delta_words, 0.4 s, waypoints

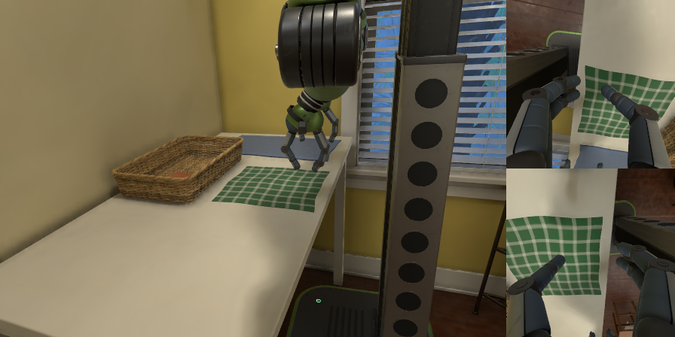R 183 304 1070, 2 100 0, 96 -2 -29, 76, tips 0 -47 146, 12 46 147, -12 46 147. L 114 303 822, 2 100 0, -96 2 29, 30, tips 0 24 145, 12 -23 147, -12 -23 147. Base. Camera 1220, -2 35 94, 100 7 0

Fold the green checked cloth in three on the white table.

R near 1 tipaway 0 open 1t500500500i500501500m500499500 L near 1 tipaway 0 open 1t500500500i500500500m500499500 B492482457
